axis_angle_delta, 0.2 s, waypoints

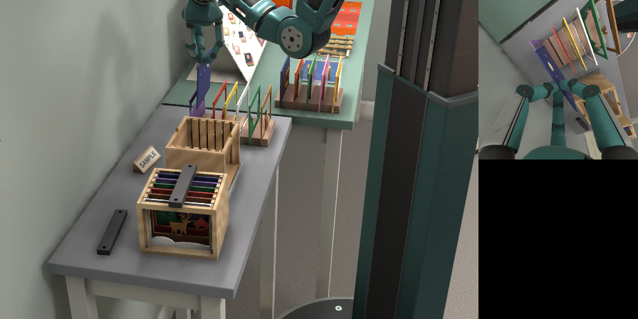R 232 -412 1017, 0 -1 -100, 17 99 -1, 0, tips 0 -7 151, 9 5 153, -6 3 152. Base. Camera 897 1056 1673, -40 -76 -51, -89 46 0

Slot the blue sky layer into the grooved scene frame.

position: 3.0 3.6 3.6; rotation: 0.70 0.71 -0.03 0.8; gripper: 0.4; thumb: 0.0 1.3 -0.7; index: -2.0 -1.2 -1.4; middle: 1.7 -1.0 -1.3
base: 0.0 0.0 0.0
